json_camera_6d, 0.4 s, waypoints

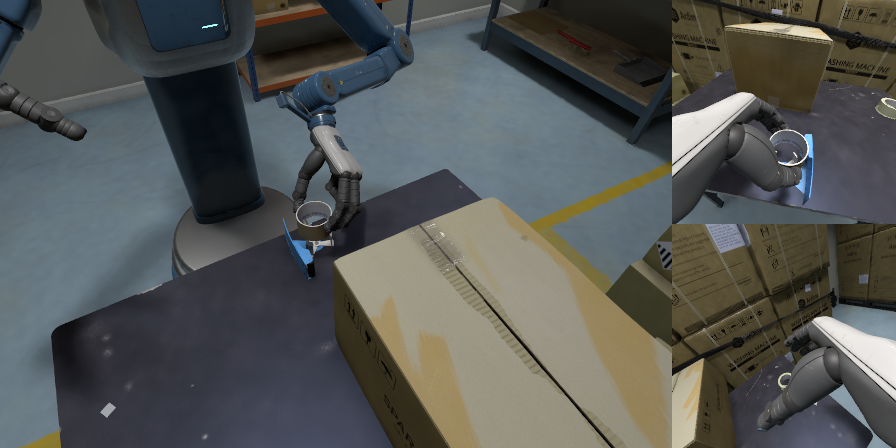R -385 -72 497, 74 64 19, -41 65 -64, 136, tips 21 -15 175, 30 148 177, 6 149 178, -18 150 173, -40 147 146. L -45 -22 926, -36 91 22, -80 -42 43, 73, tips 22 -20 177, 34 -114 178, 9 -114 178, -14 -61 80, -31 -60 73. Camera 1521, -1 -67 -74
{"right": {"position": [-0.385, -0.072, 0.497], "rotation": [0.536, -0.396, -0.745, -0.405, 0.654, -0.639], "gripper": 0.136, "thumb": [0.021, -0.015, 0.175], "index": [0.030, 0.148, 0.177], "middle": [0.006, 0.149, 0.178], "ring": [-0.018, 0.150, 0.173], "little": [-0.040, 0.147, 0.146]}, "left": {"position": [-0.045, -0.022, 0.926], "rotation": [-0.480, 0.021, -0.877, -0.799, -0.423, 0.427], "gripper": 0.073, "thumb": [0.022, -0.020, 0.177], "index": [0.034, -0.114, 0.178], "middle": [0.009, -0.114, 0.178], "ring": [-0.014, -0.061, 0.080], "little": [-0.031, -0.060, 0.073]}}

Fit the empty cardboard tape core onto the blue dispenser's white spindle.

{"right": {"position": [-0.385, -0.072, 0.497], "rotation": [0.536, -0.396, -0.746, -0.405, 0.654, -0.639], "gripper": 0.136, "thumb": [0.021, -0.015, 0.175], "index": [0.030, 0.148, 0.177], "middle": [0.006, 0.149, 0.178], "ring": [-0.018, 0.150, 0.173], "little": [-0.040, 0.147, 0.146]}, "left": {"position": [-0.045, -0.006, 0.943], "rotation": [-0.488, 0.027, -0.873, -0.799, -0.417, 0.434], "gripper": 0.058, "thumb": [0.024, -0.052, 0.171], "index": [0.032, -0.098, 0.176], "middle": [0.009, -0.098, 0.175], "ring": [-0.015, -0.061, 0.079], "little": [-0.031, -0.059, 0.073]}}
